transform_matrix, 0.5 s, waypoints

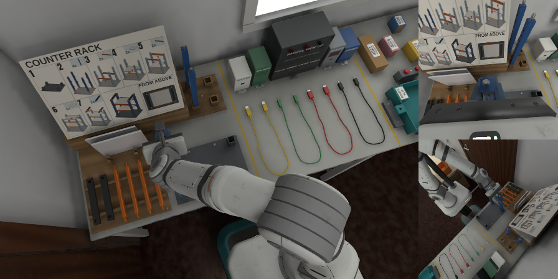R 537 268 1051, 70 -5 -71, -7 -100 0, 20. Camera 206 235 1894, 30 -10 -95, -35 -94 -1
matrix: 0.707 -0.068 0.704 0.537 -0.046 -0.998 -0.050 0.268 0.706 0.003 -0.708 1.051; gripper: 0.020

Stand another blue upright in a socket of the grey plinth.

matrix: 0.708 -0.068 0.703 0.537 -0.045 -0.998 -0.050 0.268 0.705 0.004 -0.709 1.039; gripper: 0.000
